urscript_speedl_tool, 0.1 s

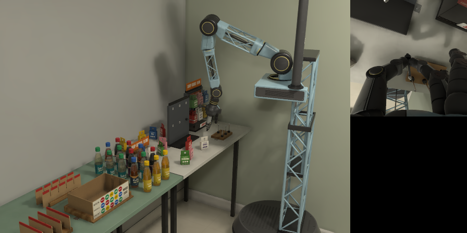R 243 999 2809, -14 98 16, 33 -11 94, 0, tips 0 -13 175, 30 101 174, 0 10 178, -30 97 176. Base. Camera 1901, 0 31 95, 100 0 0

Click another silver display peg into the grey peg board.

speedl(in_tool([0.066, -0.071, -0.022, 0.00, 0.65, 0.23]), a=5)
rq_move(255)
set_thumb([0.000, 0.000, 0.000])
set_index([0.000, 0.011, -0.017])
set_middle([0.000, 0.000, 0.000])
set_ring([0.000, -0.012, -0.004])
set_base([0.000, 0.000, 0.00])
